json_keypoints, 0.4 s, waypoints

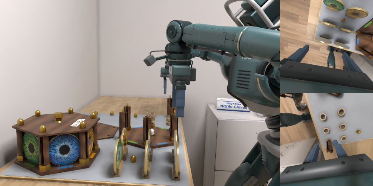R 355 -309 156, 0 0 -100, 100 -7 0, 48. L 385 288 207, 0 0 -100, 0 -100 0, 110. Base. Camera 467 1045 373, 3 -99 -17, -100 -4 1
{"right": {"points": [354.9, -308.9, 276.2, 321.3, -306.2, 156.1, 389.4, -310.8, 156.3]}, "left": {"points": [385.0, 288.0, 326.7, 385.0, 222.9, 206.7, 385.0, 352.9, 206.6]}, "base": [0.0, 0.0, 0.000]}

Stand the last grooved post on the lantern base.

{"right": {"points": [354.8, -359.0, 273.3, 321.1, -353.3, 153.3, 388.3, -365.1, 153.3]}, "left": {"points": [385.1, 288.1, 326.6, 385.1, 223.0, 206.6, 385.1, 353.0, 206.5]}, "base": [-0.1, -0.2, 0.000]}
